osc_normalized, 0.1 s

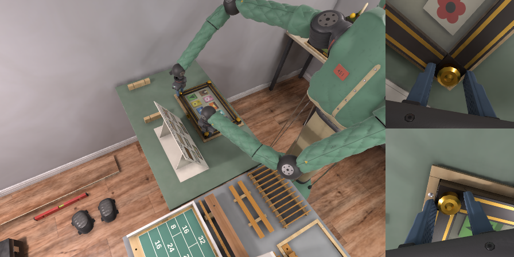R 608 -744 49, 0 0 -100, -88 -48 0, 39. L 611 -349 48, -1 0 -100, -48 88 0, 39. Base. Camera 1063 297 1267, -27 -49 -83, -88 47 1

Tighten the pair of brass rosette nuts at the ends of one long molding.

[0.005, 0.002, -0.002, 0.000, -0.002, 0.006, 0.29, 0.000, 0.000, 0.000, 0.000, 0.000, 0.000, 0.28, 0.000, 0.000, 0.000]
